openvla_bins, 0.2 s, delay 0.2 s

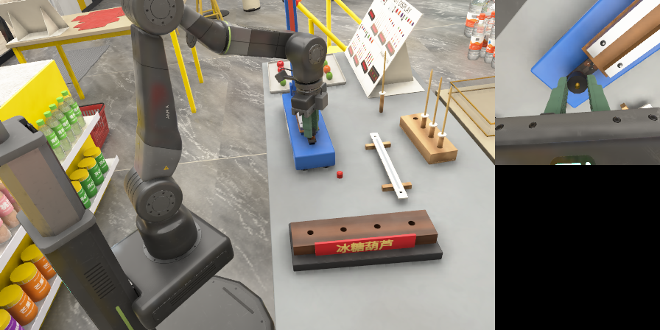R 175 -97 1026, 15 79 60, 58 -56 59, 26. Base. Camera 664, -15 -79 -60

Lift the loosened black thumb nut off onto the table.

128 127 127 119 74 88 1 128 128 128
